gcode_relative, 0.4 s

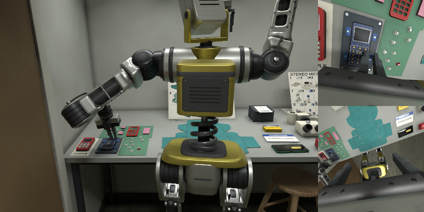R 338 -47 554, 0 0 -100, 0 -100 0, 110. L 232 443 55, 22 -12 -97, 11 -98 15, 12. Base. Camera -869 4 589, 94 17 -31, 17 -98 -3

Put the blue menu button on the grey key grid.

T2 G91 G1 X6.5 Y26.5 Z-9.8 A-1.1 B-2.8 C0.5 S9.4
